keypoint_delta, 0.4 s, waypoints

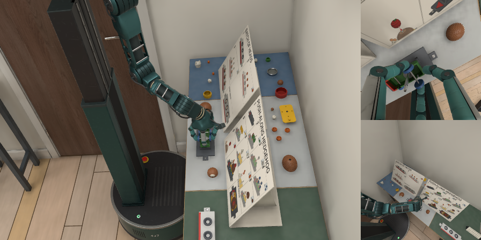R -66 1355 1115, 0 99 -11, -88 -5 -46, 45, tips 0 -38 153, 11 6 153, -36 21 153. Base. Camera 1417, -9 73 67, 99 12 0

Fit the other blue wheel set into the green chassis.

R498516500487500494514502507t500505499i499499500m507497499
